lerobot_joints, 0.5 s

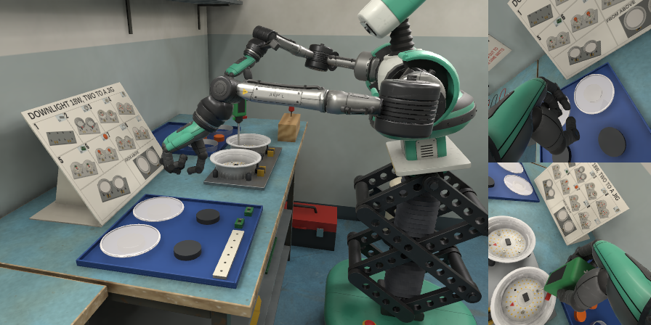R joints 107 32 -76 94 81 -72 24, 575 -3 988, -1 1 -100, 76 64 0, 36, tips 15 21 124, 21 71 125, 4 72 125, -13 67 121, -27 68 109. L joints 135 82 -119 94 80 -57 25, 575 477 904, -1 0 -100, -98 -18 1, 4, tips 17 -33 106, 18 -61 108, 7 -43 74, -10 -40 66, -21 -39 60. Torso joints 159. Base. Camera 263 1178 1229, 22 -91 -36, -97 -24 0
{"right_j1.pos": 107.1, "right_j2.pos": 32.2, "right_j3.pos": -75.5, "right_j4.pos": 94.4, "right_j5.pos": 80.9, "right_j6.pos": -71.5, "right_j7.pos": 23.8, "right_grip.pos": 37, "right_thumb_x.pos": 14.7, "right_thumb_y.pos": 20.7, "right_thumb_z.pos": 124.2, "right_index_x.pos": 20.9, "right_index_y.pos": 70.9, "right_index_z.pos": 125.3, "right_middle_x.pos": 4.0, "right_middle_y.pos": 71.7, "right_middle_z.pos": 125.2, "right_ring_x.pos": -12.6, "right_ring_y.pos": 67.2, "right_ring_z.pos": 121.4, "right_little_x.pos": -27.4, "right_little_y.pos": 67.6, "right_little_z.pos": 109.3, "left_j1.pos": 134.6, "left_j2.pos": 81.8, "left_j3.pos": -119.0, "left_j4.pos": 93.7, "left_j5.pos": 79.5, "left_j6.pos": -57.4, "left_j7.pos": 25.3, "left_grip.pos": 4, "left_thumb_x.pos": 17.4, "left_thumb_y.pos": -32.9, "left_thumb_z.pos": 106.4, "left_index_x.pos": 17.9, "left_index_y.pos": -61.1, "left_index_z.pos": 108.2, "left_middle_x.pos": 6.6, "left_middle_y.pos": -43.1, "left_middle_z.pos": 73.9, "left_ring_x.pos": -9.7, "left_ring_y.pos": -40.3, "left_ring_z.pos": 65.7, "left_little_x.pos": -21.1, "left_little_y.pos": -38.7, "left_little_z.pos": 59.5, "t1.pos": 159.3, "forward.pos": 0.0, "left.pos": 0.0, "turn_left.pos": 0.0}

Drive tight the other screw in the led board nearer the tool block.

{"right_j1.pos": 106.7, "right_j2.pos": 32.2, "right_j3.pos": -75.7, "right_j4.pos": 94.5, "right_j5.pos": 80.6, "right_j6.pos": -71.2, "right_j7.pos": 23.8, "right_grip.pos": 21, "right_thumb_x.pos": 19.3, "right_thumb_y.pos": 66.8, "right_thumb_z.pos": 104.2, "right_index_x.pos": 20.1, "right_index_y.pos": 44.3, "right_index_z.pos": 116.3, "right_middle_x.pos": 3.9, "right_middle_y.pos": 56.8, "right_middle_z.pos": 120.4, "right_ring_x.pos": -11.2, "right_ring_y.pos": 58.9, "right_ring_z.pos": 118.9, "right_little_x.pos": -27.3, "right_little_y.pos": 67.4, "right_little_z.pos": 109.3, "left_j1.pos": 134.6, "left_j2.pos": 81.9, "left_j3.pos": -119.0, "left_j4.pos": 93.7, "left_j5.pos": 79.5, "left_j6.pos": -57.4, "left_j7.pos": 25.3, "left_grip.pos": 4, "left_thumb_x.pos": 17.4, "left_thumb_y.pos": -33.0, "left_thumb_z.pos": 106.4, "left_index_x.pos": 17.8, "left_index_y.pos": -60.8, "left_index_z.pos": 108.1, "left_middle_x.pos": 6.6, "left_middle_y.pos": -43.2, "left_middle_z.pos": 74.1, "left_ring_x.pos": -9.8, "left_ring_y.pos": -40.2, "left_ring_z.pos": 65.7, "left_little_x.pos": -20.8, "left_little_y.pos": -38.7, "left_little_z.pos": 59.6, "t1.pos": 159.4, "forward.pos": 0.0, "left.pos": 0.0, "turn_left.pos": 0.0}
